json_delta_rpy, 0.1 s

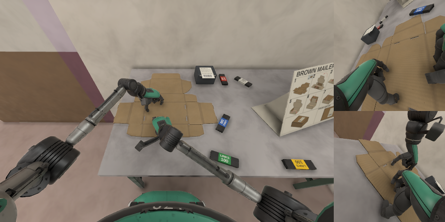R 417 39 785, 17 1 -99, 93 34 16, 34, tips 17 13 109, 16 79 109, 6 44 74, -10 40 66, -22 39 60. L 569 68 796, 1 1 -100, -57 82 0, 48, tips 15 -3 123, 15 -90 124, 6 -44 74, -10 -40 66, -21 -39 60. Base. Head 0 46. Camera 116 0 1319, 63 0 -78, 0 -100 0

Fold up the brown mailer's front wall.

{"right": {"position": {"x": -8.2, "y": 0.6, "z": 0.5}, "grip": 0.34}, "left": {"grip": 0.35, "thumb": {"thumb_x": -1.7, "thumb_y": -0.6, "thumb_z": 0.6}}}
